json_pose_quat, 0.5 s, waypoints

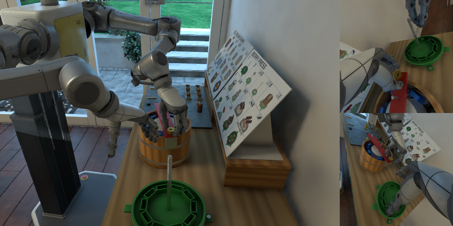R 461 -409 1056, 0 0 -100, 68 73 0, 104, tips 9 -10 133, 25 112 135, 6 113 135, -11 113 131. L 550 -222 991, 0 0 -100, -77 64 0, 40, tips 14 -22 134, 26 -78 136, 6 -79 135, -11 -44 71. Base. Camera 637 -931 1463, -11 86 -50, 99 14 2
{"right": {"position": [0.461, -0.409, 1.056], "rotation": [0.000, -0.367, -0.930, -0.001], "gripper": 0.104, "thumb": [0.009, -0.010, 0.133], "index": [0.025, 0.112, 0.135], "middle": [0.006, 0.113, 0.135], "ring": [-0.011, 0.113, 0.131]}, "left": {"position": [0.550, -0.222, 0.991], "rotation": [0.001, -0.423, 0.906, 0.001], "gripper": 0.040, "thumb": [0.014, -0.022, 0.134], "index": [0.026, -0.078, 0.136], "middle": [0.006, -0.079, 0.135], "ring": [-0.011, -0.044, 0.071]}, "base": [0.000, 0.000, 0.000]}

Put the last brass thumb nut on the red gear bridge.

{"right": {"middle": [0.007, 0.113, 0.135]}, "left": {"position": [0.550, -0.222, 1.030], "rotation": [0.001, -0.427, 0.904, 0.002], "thumb": [0.013, -0.023, 0.134], "ring": [-0.011, -0.044, 0.070]}}
